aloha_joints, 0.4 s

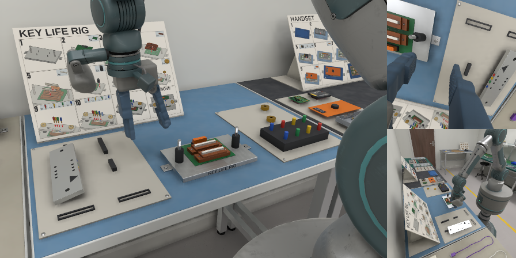R joints -30 34 107 -4 39 14, 493 253 87, 2 -4 -100, -33 94 -5, 64. Torso joints 172. Base. Camera -105 198 396, 88 -11 -45, -12 -99 2
[-0.521, 0.602, 1.871, -0.075, 0.672, 0.241, 0.71, 0.172, 0.000, 0.000, 0.000]

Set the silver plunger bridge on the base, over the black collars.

[-0.689, 0.690, 1.746, -0.088, 0.714, 0.431, 0.71, 0.172, 0.000, 0.000, 0.000]
